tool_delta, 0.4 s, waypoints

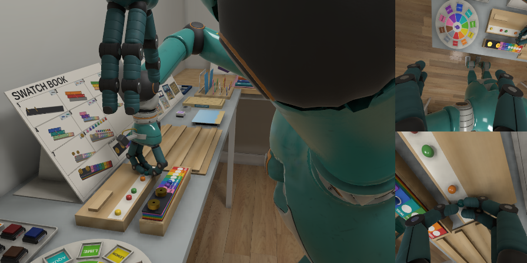R -128 401 731, 0 100 0, -79 0 61, 5, tips 0 -13 129, 12 12 131, -12 7 131. L -71 85 384, 0 100 0, 10 0 99, 126, tips 0 75 145, 12 -74 147, -12 -74 147. Base. Camera 431, 0 36 93, 100 0 0

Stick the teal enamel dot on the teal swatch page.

R500500496500500500495t500503498i500495498m500500499 L500500500500500500500 B500500500
